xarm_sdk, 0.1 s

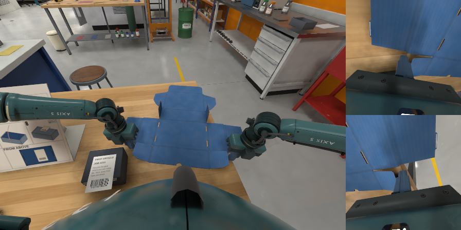R 379 -210 14, 1 16 -99, -4 -99 -16, 0. L 401 201 15, -1 -17 -99, -4 -98 17, 0. Base. Head 4 47. Camera 109 5 530, 68 5 -73, 7 -100 0
right.set_servo_cartesian([379.5, -210.1, 13.7, -170.5, -0.2, -2.3])
right.set_gripper_position(0)
left.set_servo_cartesian([401.3, 200.8, 14.9, 170.1, 0.2, -2.1])
left.set_gripper_position(0)
base.move(0.0, 0.0, 0.0)
head.move(4.0, 46.9)

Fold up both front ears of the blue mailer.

right.set_servo_cartesian([379.1, -204.3, 12.6, -169.5, -0.1, -2.3])
left.set_servo_cartesian([401.8, 195.0, 13.9, 169.1, 0.6, -2.1])
